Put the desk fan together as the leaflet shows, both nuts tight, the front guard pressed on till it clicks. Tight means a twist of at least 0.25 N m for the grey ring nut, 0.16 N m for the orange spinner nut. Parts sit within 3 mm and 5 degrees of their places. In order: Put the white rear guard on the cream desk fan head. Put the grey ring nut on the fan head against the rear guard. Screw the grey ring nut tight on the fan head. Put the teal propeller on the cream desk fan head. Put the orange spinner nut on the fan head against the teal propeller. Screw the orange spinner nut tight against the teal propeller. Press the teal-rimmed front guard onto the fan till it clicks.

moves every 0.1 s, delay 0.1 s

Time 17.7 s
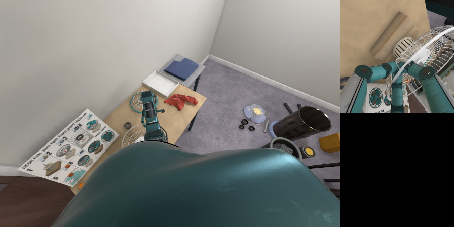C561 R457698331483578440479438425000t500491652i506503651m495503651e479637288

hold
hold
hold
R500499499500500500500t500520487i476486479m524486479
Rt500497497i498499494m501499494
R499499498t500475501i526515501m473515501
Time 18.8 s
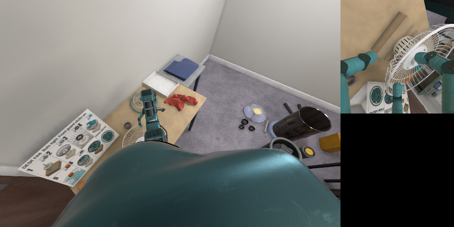C561 R458694333483579441479438424076t500451652i539522653m460523652e479636290

R493486515504496498500t500501500
R483494513507492498500
R470500511510488498500
R460505511514485497500
R452511511517482498500
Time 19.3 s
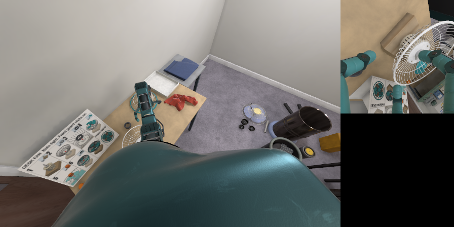C561 R451688341491584447486446417081t500451652i542524653m458524653e474631294

R447515510519481499500
R446519507520481501500
R447521505520481503500
R452521502519482504500
R457519502517484505500
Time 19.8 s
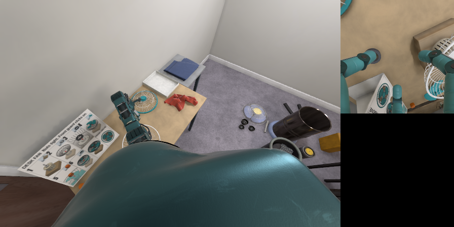C561 R424697346505597478517477404081t500451652i542524653m458524653e461632287

R466516501513488505500
R476511501509491505500
R487506501505495503500
hold
R500501500
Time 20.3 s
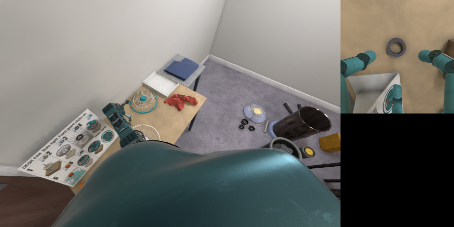C561 R408704348501600499538499407081t500451652i542524653m458524653e456633283

hold
hold
R500505500e501506499
R500513500e501514499
R500521500e500520500
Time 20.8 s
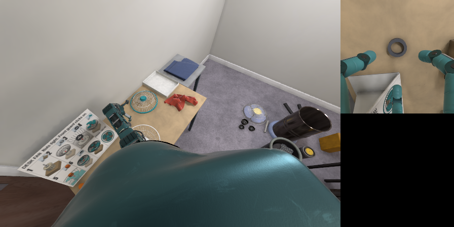C561 R408704348500600500538500407081t500451652i542524653m458524653e456633283

R500525500e500522500
R500525500e500522500
R500521500e500522500
R500515500e501521499
R500507500
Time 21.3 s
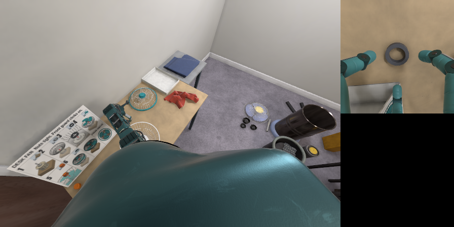C561 R408705348500600499538499407081t500451652i542524653m458524653e456632283

hold
hold
hold
hold
R501508500t500505500i496497500m504497500
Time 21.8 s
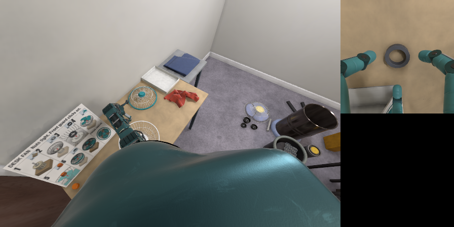C561 R408704348500600500538499407081t500451652i542524653m458524653e456633283

R501516500501500501500
R501520500t500505500
R501520500t500505500i495497500m504497500
R500517501t500505500i495497500m504497500
R500513500t500505500m505497500
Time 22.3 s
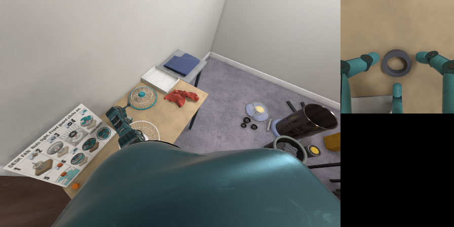C561 R408713348500600500538500407069t500458652i537522653m463522653e455631284

R500507500t500505500i495497500m505497500
Rt500505500i495497500m505497500
Rt500505500i495497500m505497500
Rt500504500i495497500m505497500
Rt500501500i495497500m502499500
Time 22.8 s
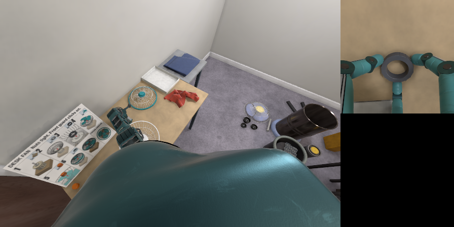C561 R408715348499600500538501407053t500465652i530518653m469518653e454629286

Rt500505499i492496498m507496498
Rt500515495i480489492m520489492
Rt500525490i470483484m531482484
Rt500526489i468481482m532481482
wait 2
R500495500e500495500
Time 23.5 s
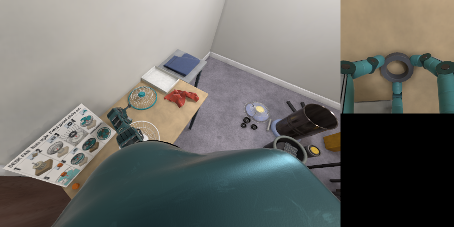C561 R408715348500600500538501407049t500467652i528516652m471517652e454629286

R500487500e500487500
R500479500e500481499
R500475499e501481498
R501474499e502481498
R500478500e500478500
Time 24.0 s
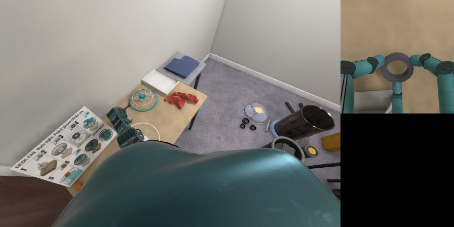C561 R408714348500600500538501407049t500467652i528516652m471516652e454631285

R500484500e497475504
hold
hold
hold
hold
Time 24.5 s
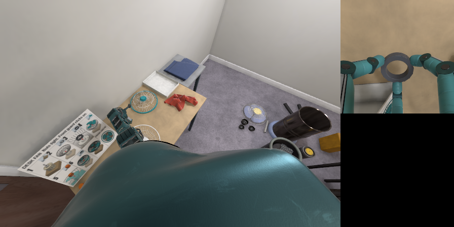C561 R408716348500600500538500407049t500467652i528516652m471516652e454629286

hold
R505489496500500499500
R509478491
R514468485500499499500
R517462481
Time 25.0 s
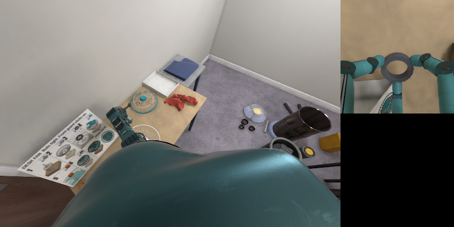C561 R411709345500600501538500407049t500467652i528516652m471516652e458634281

R521458477499499499500
R525457473499499498500
R529460468
R532467463
R535474459
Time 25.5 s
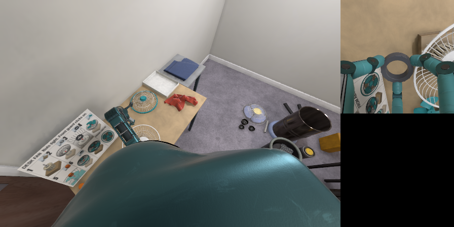C561 R424688331502600501539500408049t500467652i528516652m471516652e470645267

R537481457499500500500
R537487457
R536492459499500500500
R531497466499499500500
R525502474498498500500
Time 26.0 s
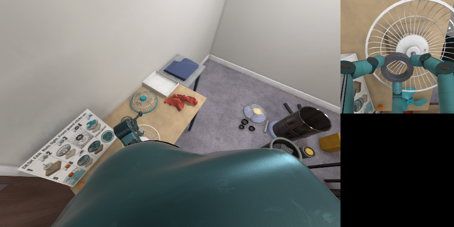C561 R443680309501600501540501408049t500467652i528516652m471516652e486651248

R516509483m530481484
R508515492
R502514498
R500507500
hold
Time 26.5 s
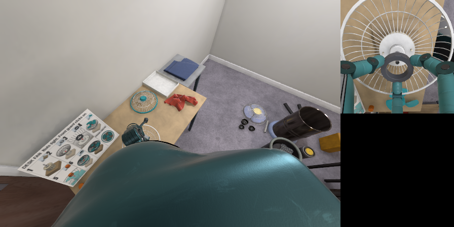C561 R449685303501600500541499409049t500467652i528516652m471517652e494651239

hold
R501506500500500501500
R501514500
R501521499
R501523500501499501500
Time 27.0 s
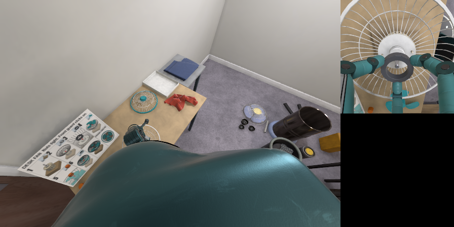C561 R449689303500600499541499409049t500467652i528516652m471516652e494651238

R501522500
R500518500
R500514500
R500510500i469481483m530481484
R500507500i469481483m530481484
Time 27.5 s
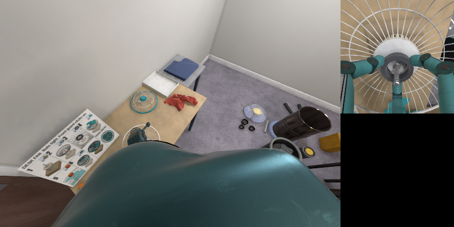C561 R449699303499600500542500409049t500467652i528516652m471517652e496650235

R500505500i469481483m530481484
Ri469481483m530481484
Ri469481483m530481484
Ri469481483m530481484
Ri469481483m530481484
R501500500500504500500i469481483m530481484
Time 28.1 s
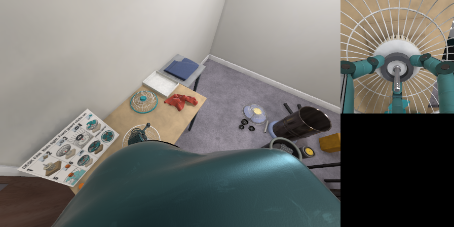C561 R449701303499600500542500409049t500467652i528516652m471517652e497650235

R501500499500521500500i469481483m530481484
R501500499500538500500i470481483m530481484
R500501499500550500500i470481483m530481484
R500500499500556500500i470481483m530481484
R500500500500558499500i470481483m530481484
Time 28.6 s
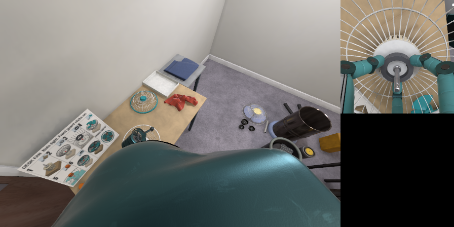C561 R449701303499600500505500400049t500467652i528516652m471517652e495651238

R500500500500559499500i470482483m530481484
R500500500501544499500i470481483m530480484
R501500500500520499500i470481483m530481484
Ri470481483m530481484
Ri470481483m530480484
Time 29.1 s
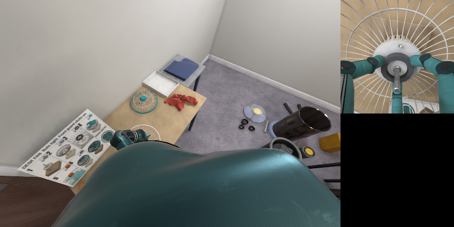C561 R450701303500600501423501436049t500467652i528516652m471517652e485651248

Rt500524490i471482484m529481485
Rt500512496i485491494m515490494
R501499500t500499500i500500501m500500501
Ri501500500m499500500
R500499500t500499500i501501500m499501500
R500495500t500498499i501501499m499501499
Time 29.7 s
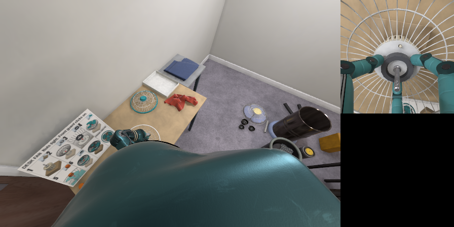C561 R449701303501600500423501436053t500466652i530517653m470518653e485650248

R500487500t500499500
R500487500t500499500
R500494500i501501500
hold
Rt500499501m499500501
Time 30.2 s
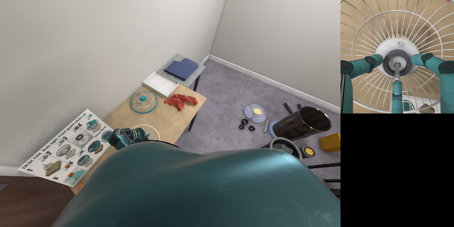C561 R449697303501600501423501436056t500464652i531518652m468518652e484650248

R500500500
R500500500500485500500t500504501i497498501m503498501
R500500500500461501500t500505500m504498500
R500500499500445501500t500502500i499500501m502499500
R501500499500440501500t500507498i492495497m509495497
R501500500500441501500t500501500i498499500m502499500
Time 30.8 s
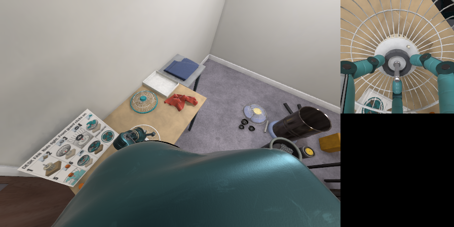C561 R449697303500600500472500404050t500467653i529517653m471517653e490651243

R500499501501445501500
R499501501501455501500i502501501
R499507501501476501500
R500509500501501501500
R501506499500526500500
